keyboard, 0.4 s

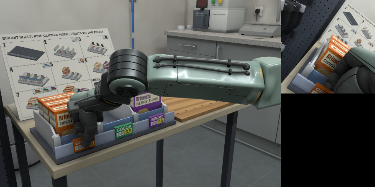R -142 305 596, -16 97 18, -55 -24 80, 0, tips 19 41 148, 22 68 150, 8 54 76, -13 51 67. Base. Camera 1151, 0 31 95, 100 1 0

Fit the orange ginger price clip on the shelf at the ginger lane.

> r1 w1 z3 thumb 0 -3 0 index -1 3 0
